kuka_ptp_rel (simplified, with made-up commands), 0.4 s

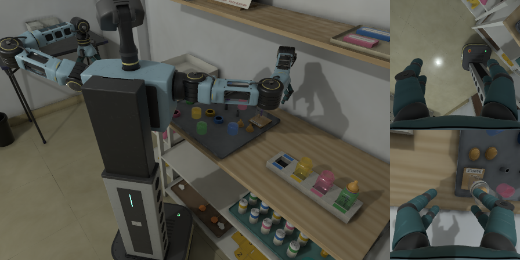R joints 89 98 -82 88 88 -94 -65, 364 -598 210, 4 -4 -100, 57 82 0, 63, tips 19 -40 131, 19 40 131, -19 40 131, -19 -40 131. L joints 21 107 -2 128 -65 94 -54, 329 341 289, 0 0 -100, 0 -100 0, 112, tips 19 66 131, 19 -66 131, -19 -66 131, -19 66 131. Torso joints 721. Base. Camera -808 -388 893, 77 13 -62, 17 -99 0

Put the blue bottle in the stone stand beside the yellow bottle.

R: PTP_REL {A1 -1.38, A2 -11.60, A3 1.43, A4 -0.43, A5 -1.80, A6 2.06, A7 2.25}
R: GRIP(63.9)
L: PTP_REL {A1 0.22, A2 -0.01, A3 -0.17, A4 0.05, A5 0.01, A6 0.02, A7 0.00}
